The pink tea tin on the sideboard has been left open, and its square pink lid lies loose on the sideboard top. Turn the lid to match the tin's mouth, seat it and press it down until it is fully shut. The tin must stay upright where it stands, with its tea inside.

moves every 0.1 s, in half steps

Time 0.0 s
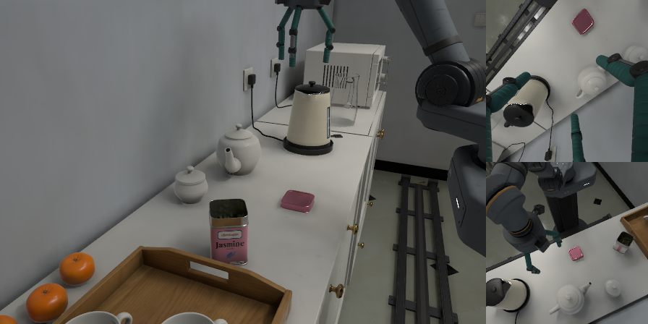C524 R539535502500600500462500408128e578474459

hold
R498512490500502500500
R497532474500504500500
R494554455500506500500
R491572441500508500500
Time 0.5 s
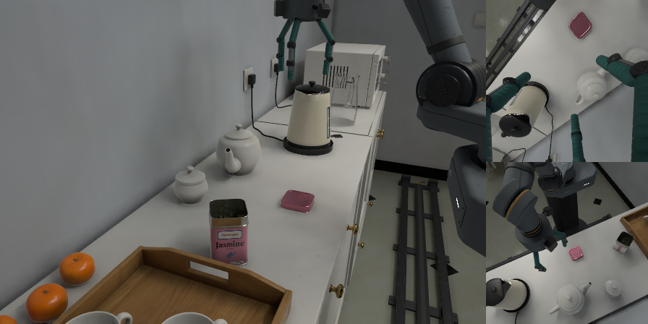C524 R538544495500600500458500409128e580472455

R490582433500510500500
R489584430500510500500
R489584431500510500500
R492586437500510500500
R491588441498510501500
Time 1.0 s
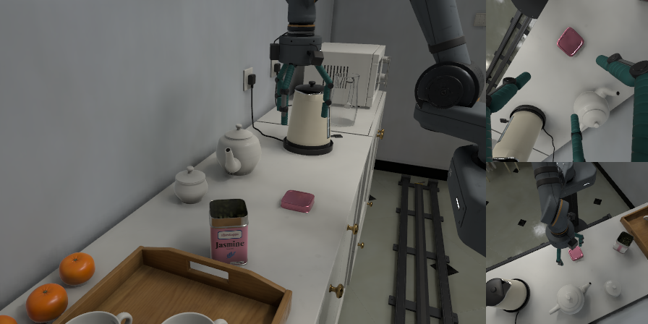C524 R535568476501600500450501414128e579469446

R492592445499510503500
R492596450501508502500
R493596458500508500500
R494592466500508500500
R497582474501510502500
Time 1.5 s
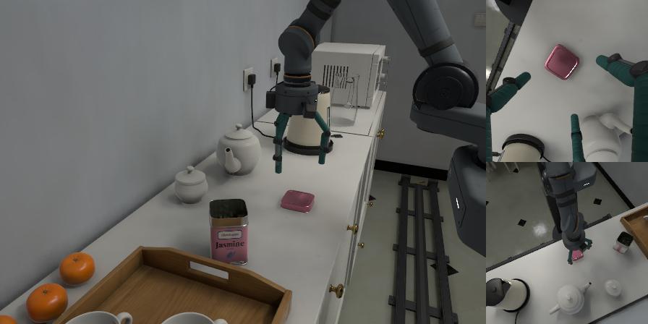C524 R533594465501600500442501419128e567474446

R497562482501508502500
R498542490501506502500
R499524496499504503500
hold
R500500500500500500500
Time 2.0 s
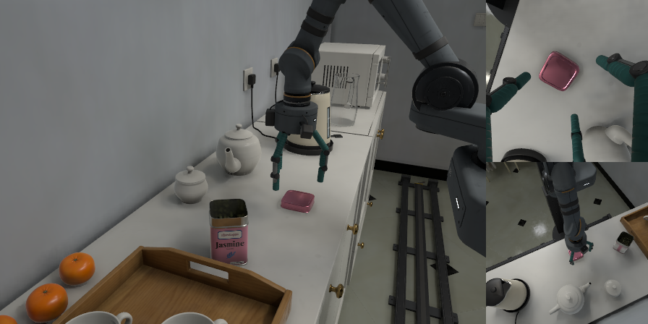C524 R533602462500600500438500421128e561478448

hold
hold
R503504501
R513522501
R522542501500498500490
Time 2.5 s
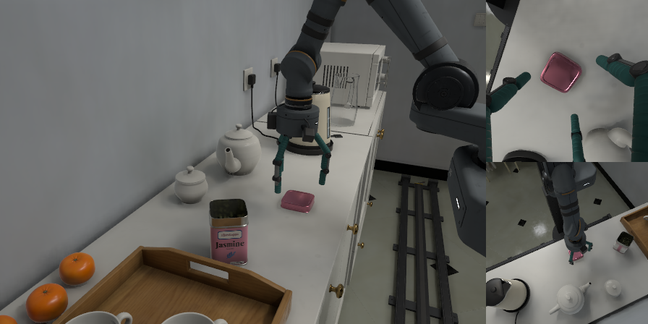C524 R535606462500600500439500421128e560479449

R519550499
R513548500500498500484
R506538500
R502526499
R500512500
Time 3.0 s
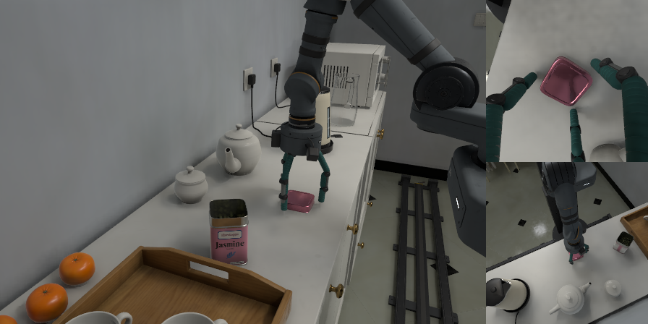C524 R537616462500600500440500420111e554486454

hold
hold
R500500500500500500460
R500500500500500500460
R500500500500500500460
R500500500500500500460
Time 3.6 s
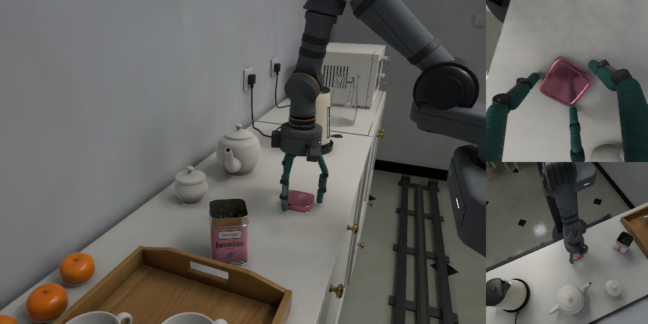C524 R537616462500600500440500420098e554486454

R500500500500500500460
R500500500500500500460
R500500500500500500460
R500500500500500500460
hold
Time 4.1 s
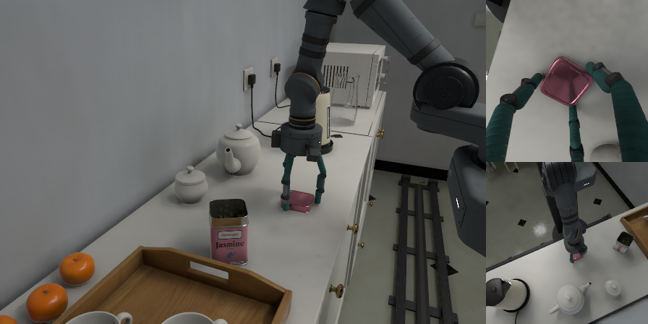C524 R537616462500600500440500420092e554486454

hold
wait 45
R497484497498510501500
R495464491498520501500
R493440488496528501500
R488422485496532500500
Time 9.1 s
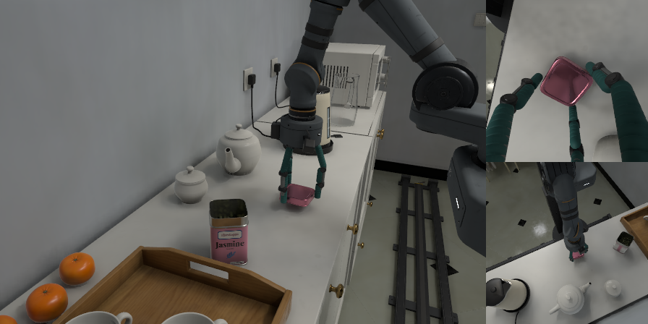C524 R536608461499600499429499429092e558480450

R484412480494534500500
R479408473496534500500
R474410465496532500500
R467416457496532500500
R456430444494534500500e517484460
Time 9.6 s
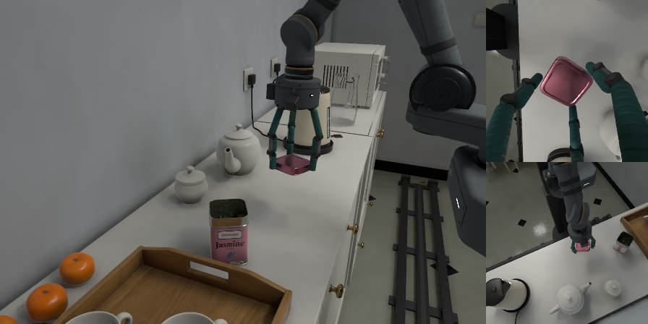C524 R530584453497600495411495455092e570469438

R446446435494534500500e499492462
R441468426496532500500e479498461
R436486419496534500500
R435500417494534500500
R437508421494532502500
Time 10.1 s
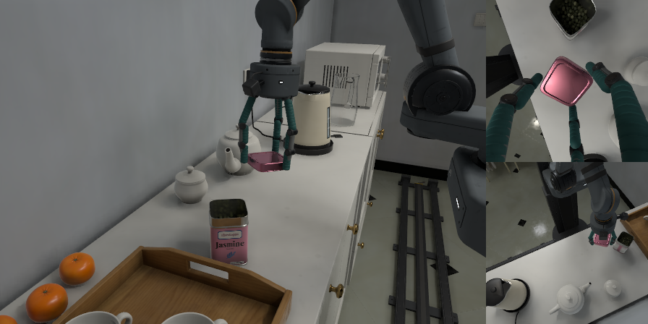C524 R514576432496600491401495486091e564469427

R445512433494532502500
R456514444496532501500
R468514461497530503500
R480514475497524503500
R491508488
